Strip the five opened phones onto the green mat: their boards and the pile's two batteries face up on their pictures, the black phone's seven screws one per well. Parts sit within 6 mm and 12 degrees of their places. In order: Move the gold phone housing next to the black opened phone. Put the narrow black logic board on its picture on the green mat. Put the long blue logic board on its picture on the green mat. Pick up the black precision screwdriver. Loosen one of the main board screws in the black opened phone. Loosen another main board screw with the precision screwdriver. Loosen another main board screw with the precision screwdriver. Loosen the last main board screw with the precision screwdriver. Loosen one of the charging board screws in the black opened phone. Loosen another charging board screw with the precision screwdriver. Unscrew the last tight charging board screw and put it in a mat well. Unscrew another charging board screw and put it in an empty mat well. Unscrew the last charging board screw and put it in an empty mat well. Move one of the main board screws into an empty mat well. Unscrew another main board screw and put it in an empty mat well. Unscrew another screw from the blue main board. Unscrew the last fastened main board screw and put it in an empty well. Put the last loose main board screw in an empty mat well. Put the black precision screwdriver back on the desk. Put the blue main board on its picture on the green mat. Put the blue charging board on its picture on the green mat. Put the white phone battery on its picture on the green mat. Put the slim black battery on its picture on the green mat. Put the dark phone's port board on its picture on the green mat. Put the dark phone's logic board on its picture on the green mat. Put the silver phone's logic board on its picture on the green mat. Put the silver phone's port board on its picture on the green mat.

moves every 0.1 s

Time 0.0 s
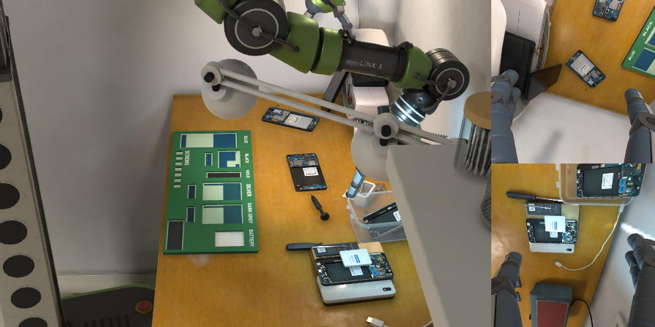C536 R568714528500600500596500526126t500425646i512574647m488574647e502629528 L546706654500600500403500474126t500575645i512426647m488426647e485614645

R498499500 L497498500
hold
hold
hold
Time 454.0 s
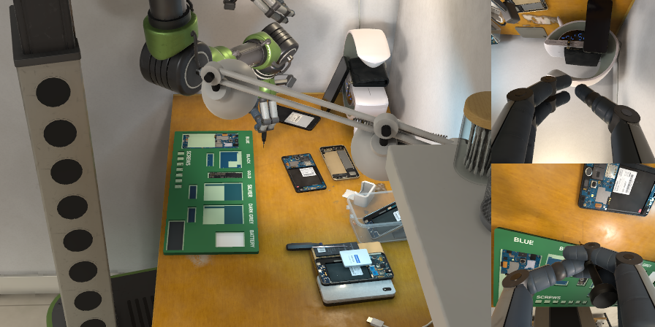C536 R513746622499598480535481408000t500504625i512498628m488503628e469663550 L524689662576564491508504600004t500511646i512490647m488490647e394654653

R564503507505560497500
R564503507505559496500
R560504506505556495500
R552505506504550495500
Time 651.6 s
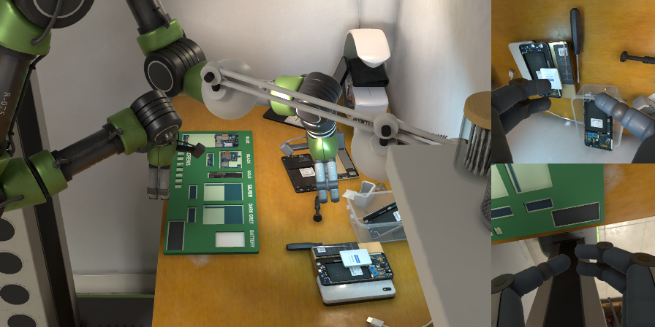C536 R458738551494600500494499400005t500488629i512510630m488511631e387690489 L543737545515595471510527596048t500533629i512468630m488468631e464689595

R499526501e500527501 L500526501e500526500
R499526501e500527500 L500526501e500526500
R500524501e501527501 L499524501e501526500
R500520501e501527501 L499520501e501526499
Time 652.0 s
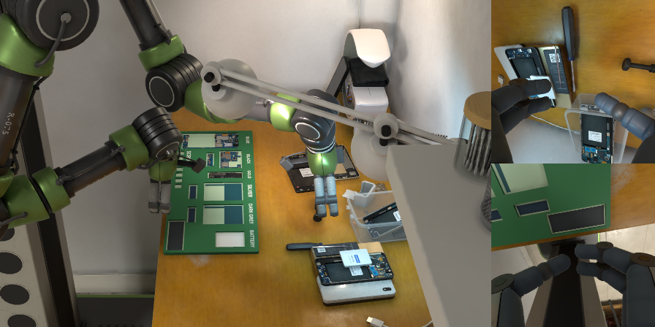C536 R458747551494600500494499400005t500488629i512510630m488511631e387699489 L543746545515595471510527596048t500533629i512468630m488468631e464698595

R499515501e501523501 L499515501e501522499
R499509501
L499503500
hold
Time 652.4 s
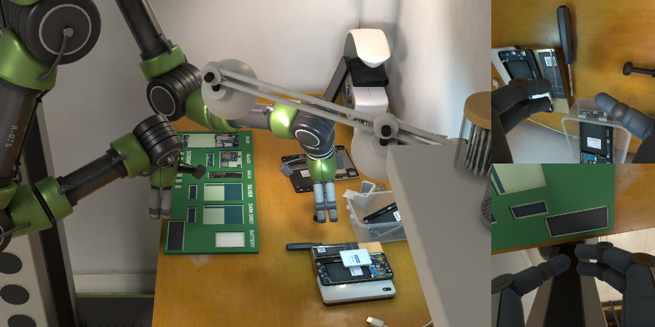C536 R458749551494600500494499400005t500488629i512510630m488511631e387705489 L543748545515595471510527596048t500533629i512468630m488468631e464704595

hold
hold
L501494496502507500500
L503488491504516500500
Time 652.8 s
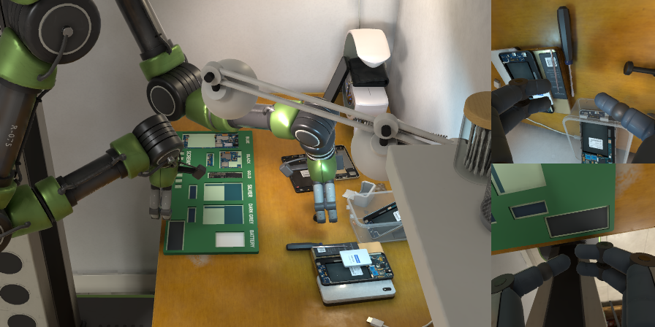C536 R458750551494600500494499400005t500488629i512510630m488511631e387705489 L543748544514595472514526595048t500533629i512468630m488468631e464704595

R499500500 L505482484507526500500
L506481480509532499500
L507483478510536498500
L509487478510537497500
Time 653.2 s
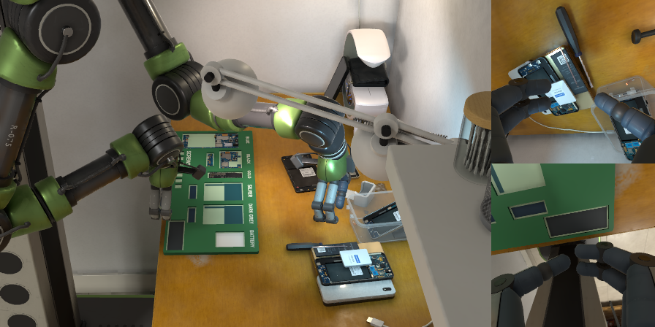C536 R458750551494600500494499400005t500488629i512510630m488511631e387705489 L545742538505597478548517586048t500533629i512468630m488468631e468700590

L510492479510538497500
L510498480509538497500
L511504482509538497500
L511510482509537497500
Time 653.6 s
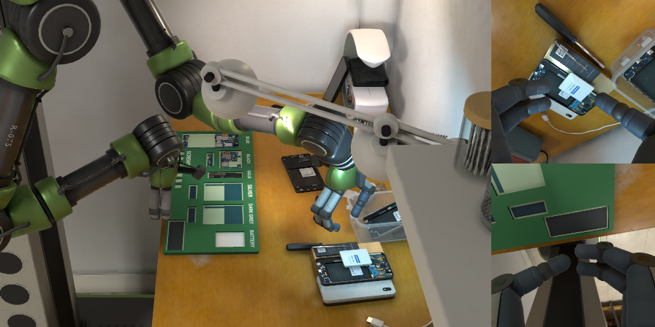C536 R458750551494600500494499400005t500488629i512510630m488511631e387705489 L549742531500599488581507558048t500533629i512468630m488468631e470696585

L512516482509537497500
L512520483509536497500
L510519487507531497500
L507516491505523497500
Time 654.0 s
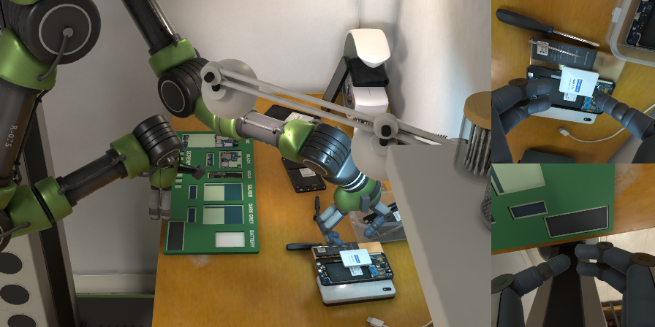C536 R458750551494600500494499400005t500488629i512510630m488511631e387705489 L553748526500600499598500521048t500533629i512468630m488468631e472693581

L504509495503514497500
L501504498501506498500
L500501500
hold
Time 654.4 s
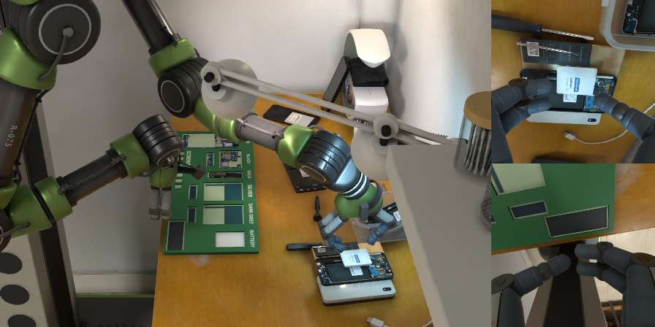C536 R458750551494600500494499400005t500488629i512510630m488511631e387705489 L554750525502600501599498513048t500533629i512468630m488468631e472693581

hold
hold
hold
hold
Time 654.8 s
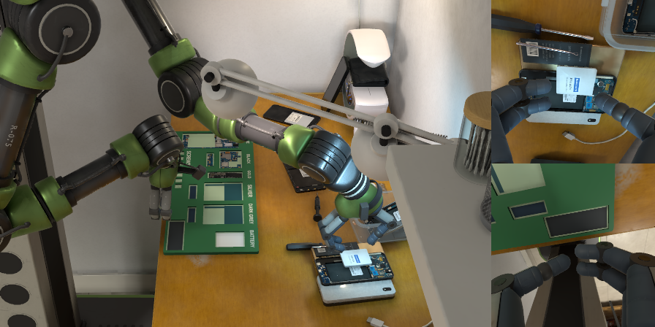C536 R458750551494600500494499400005t500488629i512510630m488511631e387705489 L554750525502600500599498513048t500533629i512468630m488468631e472693581

L499499502
hold
hold
hold
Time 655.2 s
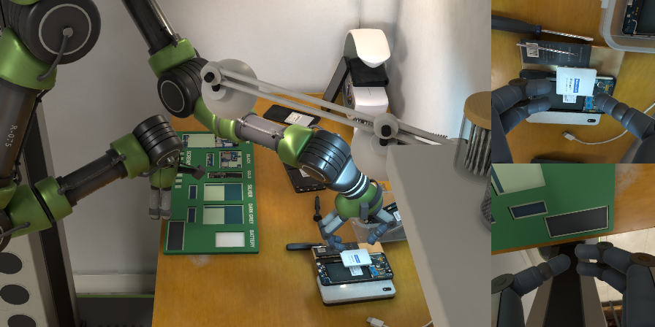C536 R458750551494600500494499400005t500488629i512510630m488511631e387705489 L554750525502600500599498513048t500533629i512468630m488468631e472693581

L500505501
L500512501
L500517501
L500518500
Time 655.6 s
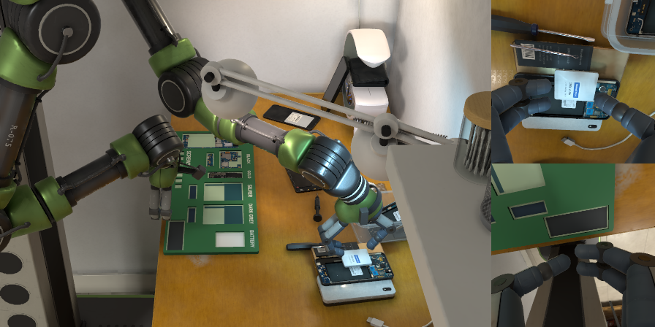C536 R458750551494600500494499400005t500488629i512510630m488511631e387705489 L554754525502600500599498513048t500533629i512468630m488468631e472693581

L500514500
L500510500
L499507501
L499506501
